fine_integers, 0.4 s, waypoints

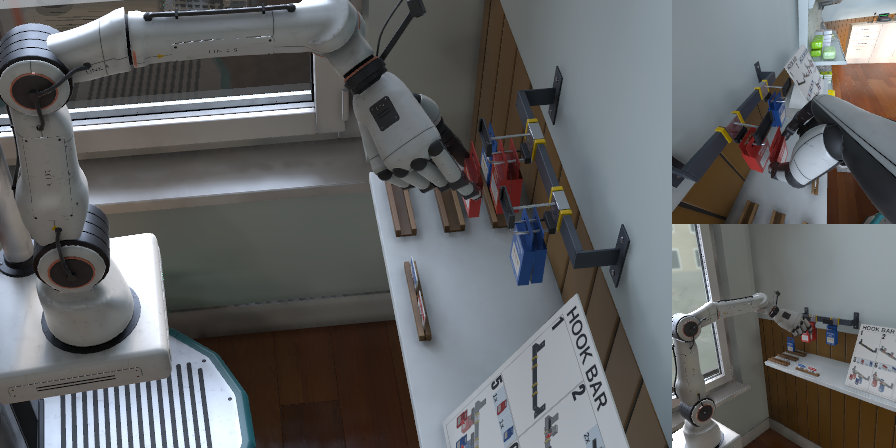R 661 -161 1023, 65 -6 -76, -8 -100 1, 30, tips 22 32 177, 22 102 178, 9 64 89, -14 60 79, -31 59 72. Base. Camera 275 -1226 2085, 12 68 -72, 98 -19 -1
66090,-16093,102273,29100,-1121,10773,2998,2154,3179,17673,2191,10176,17822,930,6436,8902,-1408,6005,7940,-3126,5934,7197,0,0,0

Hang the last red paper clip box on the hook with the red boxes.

67941,-15882,102140,28971,-1374,10915,1484,2274,4952,17344,2384,8402,17476,933,6439,8892,-1428,6037,7920,-3073,5932,7181,24,12,1
